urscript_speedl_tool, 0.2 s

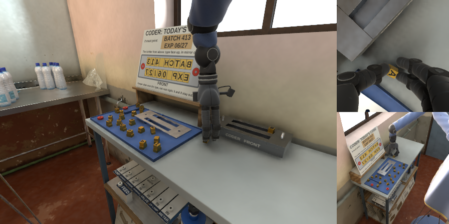R 137 289 521, 7 99 -9, -6 -9 -99, 11, tips 0 -17 176, 15 15 177, -15 17 178. Base. Camera 320, -1 36 93, 100 2 0

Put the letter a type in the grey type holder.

speedl(in_tool([0.006, 0.005, -0.064, 0.00, 0.00, 0.00]), a=5)
rq_move(255)
set_thumb([0.000, 0.010, -0.001])
set_index([0.000, -0.008, 0.002])
set_middle([0.000, -0.005, -0.001])
set_base([0.000, 0.000, 0.00])
